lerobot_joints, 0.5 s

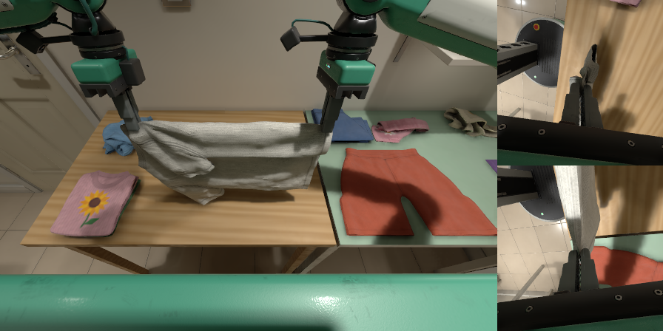R joints 103 42 -80 116 120 -105 -10, 433 -154 323, -23 0 -97, 97 0 -23, 3. L joints 125 51 -107 117 -55 96 153, 439 227 323, -22 0 -98, 98 0 -22, 4. Torso joints 570. Base. Head 0 53. Camera 129 0 593, 60 0 -80, 0 -100 0
{"right_j1.pos": 102.6, "right_j2.pos": 41.6, "right_j3.pos": -79.5, "right_j4.pos": 115.6, "right_j5.pos": 119.9, "right_j6.pos": -104.9, "right_j7.pos": -10.2, "right_grip.pos": 3, "left_j1.pos": 124.9, "left_j2.pos": 50.8, "left_j3.pos": -106.9, "left_j4.pos": 116.5, "left_j5.pos": -54.8, "left_j6.pos": 95.9, "left_j7.pos": 153.3, "left_grip.pos": 3, "t1.pos": 570.2, "forward.pos": 0.0, "left.pos": 0.0, "turn_left.pos": 0.0, "pan.pos": -0.1, "tilt.pos": 52.8}

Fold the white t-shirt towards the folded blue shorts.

{"right_j1.pos": 98.2, "right_j2.pos": 39.5, "right_j3.pos": -83.8, "right_j4.pos": 107.6, "right_j5.pos": 113.5, "right_j6.pos": -103.5, "right_j7.pos": -17.9, "right_grip.pos": 0, "left_j1.pos": 118.9, "left_j2.pos": 46.6, "left_j3.pos": -110.4, "left_j4.pos": 108.4, "left_j5.pos": -59.4, "left_j6.pos": 93.1, "left_j7.pos": 147.6, "left_grip.pos": 0, "t1.pos": 569.9, "forward.pos": -0.2, "left.pos": 0.1, "turn_left.pos": 0.0, "pan.pos": -0.2, "tilt.pos": 52.8}
